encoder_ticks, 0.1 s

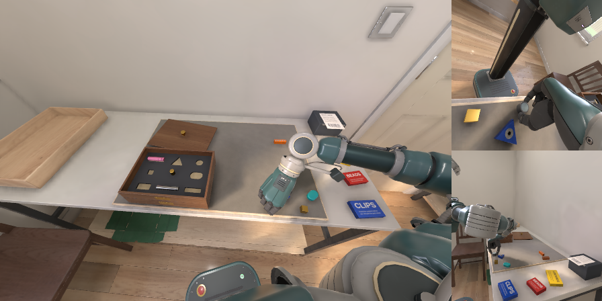R joints 77 85 -92 130 117 -76 -89, 269 -219 31, 0 0 -100, -60 80 0, 13, tips 15 27 124, 16 67 125, 6 43 74, -10 40 66, -22 39 60. Torso joints 582. Base. Head -14 49. Camera 127 -24 521, 64 -16 -75, -25 -97 0
2920,3013,1004,3524,3376,1183,1033,13,15,27,124,16,67,125,6,43,74,-10,40,66,-22,39,60,582,0,0,2048,1884,2604

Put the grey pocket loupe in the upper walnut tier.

2920,3013,1004,3524,3376,1183,1033,0,16,41,120,17,54,121,6,43,71,-10,40,63,-21,39,57,582,0,0,2048,1886,2604
